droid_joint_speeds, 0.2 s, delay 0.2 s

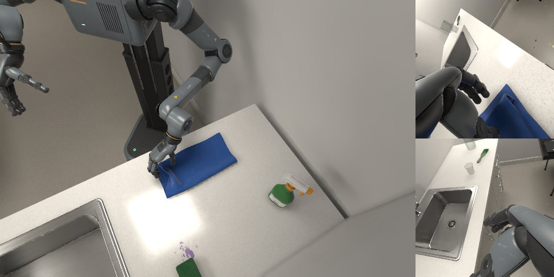R joints 45 62 -26 133 -123 90 -44, 476 -66 1264, 33 69 -65, 61 -68 -41, 96, tips 17 -13 122, 29 106 124, 6 107 125, -18 107 121. L joints -21 39 -9 123 34 -48 -32, 454 315 957, 26 23 -94, -71 71 -3, 52, tips 17 -12 123, 27 -81 125, 6 -81 124, -16 -81 121. Torso joints 835. Camera 781 560 1890, -47 -11 -88, -28 96 3

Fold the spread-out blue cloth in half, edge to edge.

[-0.02, 0.02, 0.02, 0.01, 0.01, -0.01, 0.00, 0.00, 0.000, 0.000, 0.000, 0.000, 0.000, 0.000, 0.000, 0.000, 0.000, 0.000, 0.000, 0.000, 0.01, -0.03, -0.04, -0.05, -0.04, 0.03, -0.01, 0.46, 0.000, 0.000, 0.000, 0.000, 0.000, 0.000, 0.000, 0.000, 0.000, 0.000, 0.000, 0.000, 0.000]
